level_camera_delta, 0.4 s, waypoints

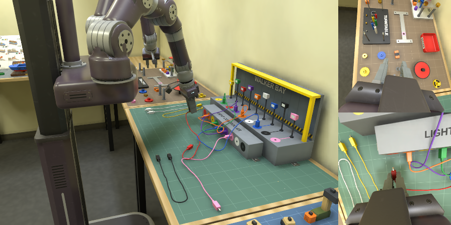R 106 470 1179, 22 97 13, 36 4 -93, 12. L -104 344 1575, -1 78 62, 100 -3 6, 36. Base. Camera 531, 0 38 92, 100 1 0

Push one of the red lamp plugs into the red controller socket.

R515515505495508499488 L500500500
